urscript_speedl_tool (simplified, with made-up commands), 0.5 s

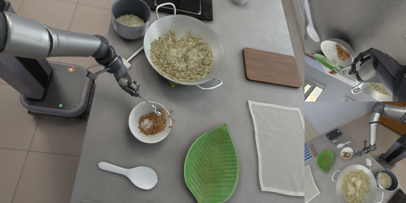R 46 578 250, 79 -4 -61, 9 99 5, 0, tips 15 32 90, 17 42 91, 5 38 52, -8 37 47. Camera 682, 14 92 36, 99 -15 0

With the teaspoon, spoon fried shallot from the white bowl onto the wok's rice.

speedl(in_tool([-0.113, -0.056, -0.032, -0.09, -0.48, -0.07]), a=5)
rq_move(255)
set_thumb([0.000, 0.000, 0.000])
set_index([0.000, 0.000, 0.000])
set_middle([0.000, 0.000, 0.000])
set_ring([0.000, 0.000, 0.000])
